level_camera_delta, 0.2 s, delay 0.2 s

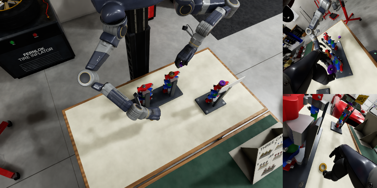R 49 1024 436, -4 99 17, 98 0 21, 33, tips 15 14 124, 15 80 126, 6 44 74, -10 41 66, -21 39 60. L 225 854 700, 1 100 0, 76 -1 65, 26, tips 15 -25 124, 24 -66 126, 6 -65 125, -10 -43 56, -22 -42 51. Base. Camera 1094, -2 87 50, 100 2 0

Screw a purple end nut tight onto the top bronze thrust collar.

R500500500500500500501t500500500i500500500m500500500r500500500l500500500 L470474468499469500485t501484497i499509498m500507498r500500500l500500500 B500500500
